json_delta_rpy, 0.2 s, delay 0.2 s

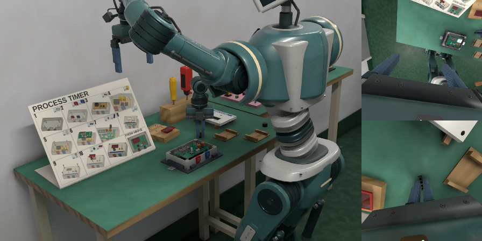R 478 -94 15, 0 0 -100, -76 -65 0, 9. L 321 345 438, 0 0 -100, 0 -100 0, 110. Base. Camera -751 1198 818, 67 -64 -38, -71 -71 -4

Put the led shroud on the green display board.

{"right": {"position": {"x": -5.4, "y": 5.9, "z": 16.7}, "rotation": {"roll": 0.0, "pitch": -0.1, "yaw": 4.8}, "grip": 0.00}}
